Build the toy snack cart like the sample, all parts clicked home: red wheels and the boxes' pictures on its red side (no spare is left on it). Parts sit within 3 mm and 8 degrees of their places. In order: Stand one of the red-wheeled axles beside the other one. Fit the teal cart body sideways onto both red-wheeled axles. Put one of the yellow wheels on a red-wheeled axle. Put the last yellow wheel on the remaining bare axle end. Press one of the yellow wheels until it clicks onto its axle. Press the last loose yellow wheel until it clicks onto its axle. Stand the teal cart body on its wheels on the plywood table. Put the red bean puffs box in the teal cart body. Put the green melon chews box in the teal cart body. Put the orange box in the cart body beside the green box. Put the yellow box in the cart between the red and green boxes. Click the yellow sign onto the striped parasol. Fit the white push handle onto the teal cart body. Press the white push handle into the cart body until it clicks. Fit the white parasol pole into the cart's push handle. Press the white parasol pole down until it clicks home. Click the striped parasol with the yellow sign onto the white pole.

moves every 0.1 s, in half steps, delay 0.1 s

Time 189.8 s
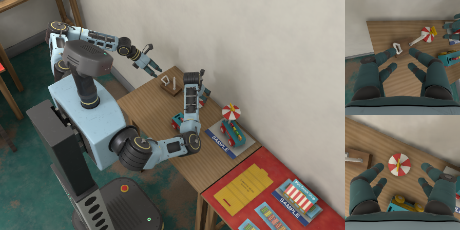C555 R526870539513592538591504459074t519455631i519545631m481544631r481455631e510830443 L476866578565576498541463417024t519520631i519480631m481480631r481520631e370796570

R502500420508452510500 L519516525475456501500
R502500420510452508500 L521516523476458499500
R502500420515454507500e525508407 L519516523478460499500
R502500420517454506500 L513510515484472498500
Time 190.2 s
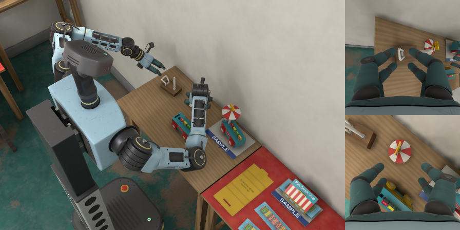C555 R525870527498590544598510484074t519455631i519545631m481544631r481455631e514833428 L479869583565576503559453435024t519520631i519480631m481480631r481520631e374797571

R501500422517454506500 L506504508
R501500422519454506500
R504500421520454504500 L500500498500498500500
R503500423521456505500
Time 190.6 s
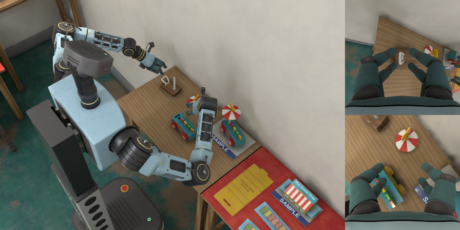C555 R525870515483584551599513511074t519455631i519545631m481544631r481455631e516834413 L480870584564576504563450441024t519520631i519480631m481480631r481520631e375798571

R501502422522458503500
R501504422526458502500
R501508422529460500500
R501512422529460500500
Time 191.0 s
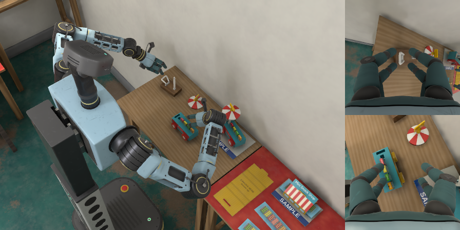C555 R525871503470577557593510535074t519455631i519545631m481544631r481455631e515833400 L481870584564576504563450441024t519520631i519480631m481480631r481520631e375798571

R501512424529462500500
R501512424529462500500
R502512429529464500500
R502508447520474501500
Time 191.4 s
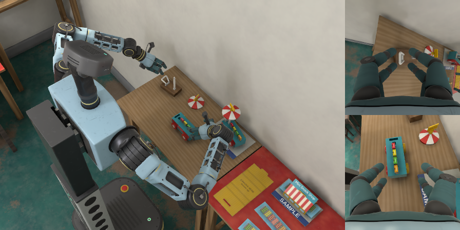C555 R525872491458567561584503555074t519455631i519545631m481544631r481455631e512832390 L481870584564576504563450441024t519520631i519480631m481480631r481520631e375798571

hold
hold
L498498500
R498500498500498500500
